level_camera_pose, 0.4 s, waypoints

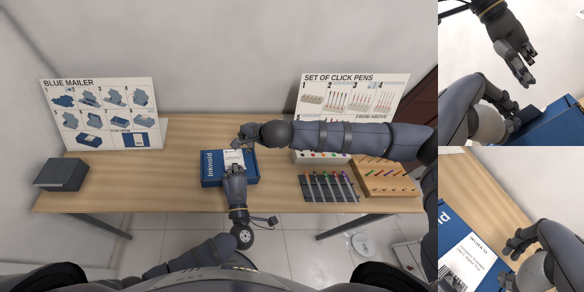R 98 537 386, -1 100 3, -30 -3 95, 23, tips 15 28 125, 24 66 125, 6 66 125, -10 41 65, -21 39 60. L 62 584 316, -8 47 88, 4 88 -47, 0, tips 15 -41 124, 24 -51 126, 6 -52 125, -10 -43 56, -22 -42 51. Base. Head 0 54. Camera 671, 0 81 58, 100 0 0
R524634346499600503470497595023t500500500i500500500m500500500r500500500l500500500 L516646329492547588504588453000t500500500i500500500m500500500r500500500l500500500 B500500500 E500500

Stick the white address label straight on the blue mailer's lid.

R514637350500600500476500597023r500499501 Lt501487495i497508497m499507497
